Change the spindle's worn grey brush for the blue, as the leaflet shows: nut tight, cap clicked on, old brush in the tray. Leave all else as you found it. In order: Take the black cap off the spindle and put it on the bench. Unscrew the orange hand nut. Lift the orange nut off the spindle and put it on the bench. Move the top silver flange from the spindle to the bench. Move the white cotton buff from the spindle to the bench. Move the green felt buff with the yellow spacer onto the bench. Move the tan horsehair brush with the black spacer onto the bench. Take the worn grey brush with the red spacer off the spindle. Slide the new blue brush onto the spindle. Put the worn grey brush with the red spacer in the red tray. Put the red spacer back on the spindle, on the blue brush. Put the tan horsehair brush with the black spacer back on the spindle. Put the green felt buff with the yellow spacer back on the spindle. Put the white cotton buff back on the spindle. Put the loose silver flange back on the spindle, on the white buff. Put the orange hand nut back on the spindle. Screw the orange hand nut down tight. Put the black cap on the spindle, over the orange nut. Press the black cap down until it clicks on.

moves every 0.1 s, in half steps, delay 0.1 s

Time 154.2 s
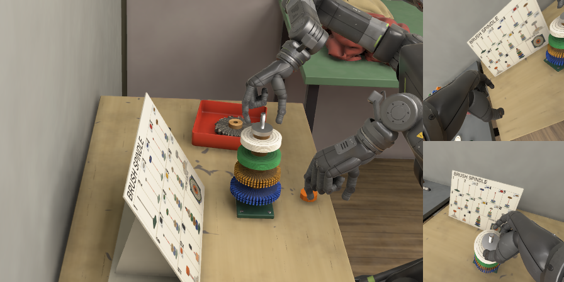C531 R545693609502587450400500496038t515510624i514584626m507543569r490541560l478540554e577657713 L571696536500600501600500504035t515488624i515419625m506456574r490460566l478461559e650685493

R513468530504500501500m500501504r500501503l501500502
R521500550511500500500t500501500i500499500m500501503r500500502l500500502
R531524571517500500500t500501500i500499500r500500502
R540538585518500501500l500500502e530498555
R549556583521500501500r500499501
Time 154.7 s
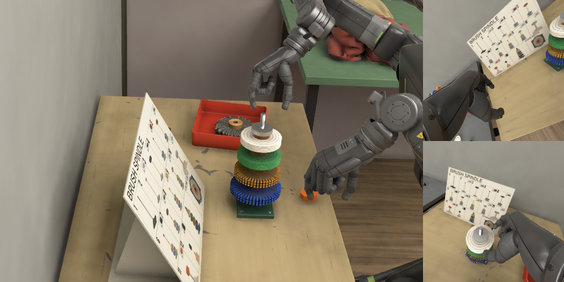C531 R551694622502591459400500496038t515510624i515583626m506544574r490541565l478540558e582655723 L571696536500600501600500504035t515488624i515419625m506456574r490460566l478461559e649685493

R558568569524500501500r500499501
R561580533527500501500l501499501
R562590497528500500500
R561594470525500500500
R558592456524500501500
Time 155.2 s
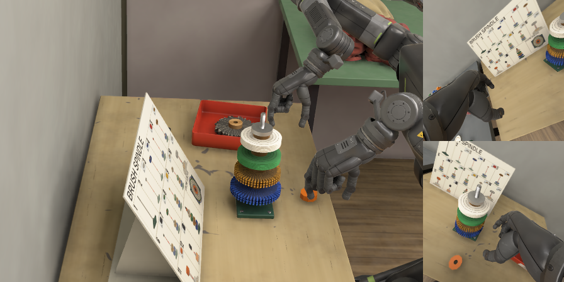C531 R565715629501598480400500496038t515510624i515583626m506544574r490540566l479539560e579656718 L571696536500600501600500504035t515488624i515419625m506456574r490460566l478461559e649685493

R557590452523500500500e455506370
R555590451521500501500
R551588455520500500500
R544582462517500500500
R530568476
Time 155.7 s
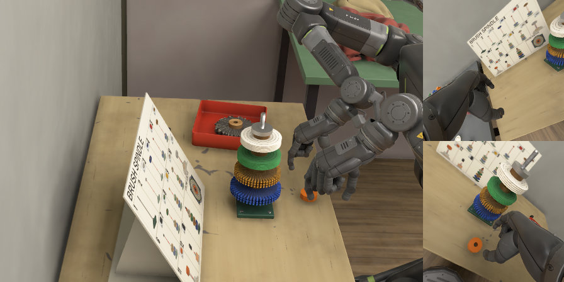C531 R578738618500600498400500496038t515510624i515583626m506544574r490540566l479539560e570662686 L571696536500600501600500504035t515488624i515419625m506456574r490460566l478461559e649685493

R516550490
R506526500500500500500
hold
hold
hold
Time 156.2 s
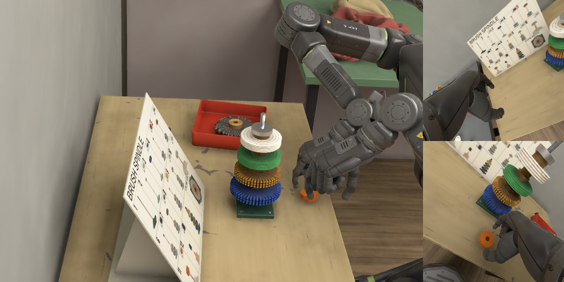C531 R580745616500600500400500496038t515510624i515583626m506544574r490540566l479539560e569667681 L571696536500600500600500504035t515488624i515419625m506456574r490460566l478461559e649685493

R501498501
hold
hold
R499498501
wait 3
R504514501
